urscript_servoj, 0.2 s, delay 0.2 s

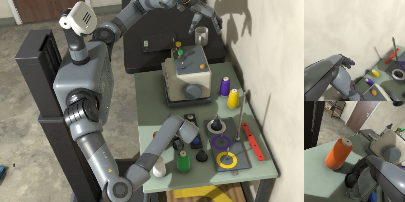R joints 26 54 -42 123 85 -72 -48, 409 -84 12, 0 0 -100, -26 97 0, 51, tips 17 13 123, 27 80 125, 6 81 124, -16 80 121. L joints 69 76 -29 121 79 -98 57, 538 210 405, 0 0 -100, -100 0 0, 96, tips 17 13 122, 29 -106 123, 6 -107 125, -18 -107 121. Torso joints 565. Camera 430 -995 1184, -9 71 -70, 100 4 -8
servoj([0.4593, 0.9405, -0.7259, 2.1540, 1.4864, -1.2565, -0.8465]) # right
rq_move(119) # right
set_thumb([0.017, 0.013, 0.123]) # right
set_index([0.027, 0.080, 0.125]) # right
set_middle([0.006, 0.081, 0.124]) # right
set_ring([-0.016, 0.080, 0.121]) # right
servoj([1.2067, 1.3295, -0.5115, 2.1141, 1.3871, -1.7112, 0.9876]) # left
rq_move(0) # left
set_thumb([0.017, 0.013, 0.122]) # left
set_index([0.029, -0.106, 0.123]) # left
set_middle([0.006, -0.107, 0.125]) # left
set_ring([-0.018, -0.107, 0.121]) # left
set_torso([0.565])

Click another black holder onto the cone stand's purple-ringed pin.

servoj([0.4568, 0.9407, -0.7273, 2.1540, 1.4828, -1.2534, -0.8490]) # right
rq_move(165) # right
set_thumb([0.017, 0.025, 0.123]) # right
set_index([0.026, 0.069, 0.125]) # right
set_middle([0.006, 0.070, 0.124]) # right
set_ring([-0.015, 0.069, 0.121]) # right
